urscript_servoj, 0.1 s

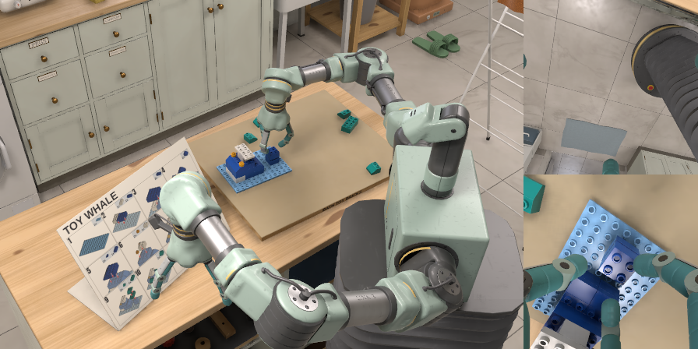R joints 85 79 -84 110 -133 111 46, 414 -475 978, 7 -9 -99, -63 77 -12, 45, tips 0 -31 146, 27 15 147, -26 15 147. L joints 123 36 -102 86 -107 124 -84, 508 219 1199, 0 0 -100, 0 -100 0, 142, tips 0 82 147, 71 -41 147, -71 -41 147. Torso joints 388. Base. Camera 300 1015 2253, 7 -73 -68, -99 -10 1
servoj([1.4847, 1.3774, -1.4596, 1.9234, -2.3256, 1.9335, 0.8008]) # right
rq_move(174) # right
set_thumb([0.000, -0.031, 0.146]) # right
set_index([0.027, 0.015, 0.147]) # right
set_middle([-0.026, 0.015, 0.147]) # right
servoj([2.1475, 0.6322, -1.7804, 1.5033, -1.8760, 2.1639, -1.4649]) # left
rq_move(0) # left
set_thumb([0.000, 0.082, 0.147]) # left
set_index([0.071, -0.041, 0.147]) # left
set_middle([-0.071, -0.041, 0.147]) # left
set_torso([0.388])
set_base([0.000, 0.000, 0.0000])

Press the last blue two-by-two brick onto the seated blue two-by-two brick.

servoj([1.4804, 1.3923, -1.4649, 1.9284, -2.3004, 1.8899, 0.6348]) # right
rq_move(213) # right
set_thumb([0.000, -0.019, 0.146]) # right
set_index([0.016, 0.009, 0.147]) # right
set_middle([-0.015, 0.009, 0.147]) # right
set_base([0.000, 0.000, -0.0002])
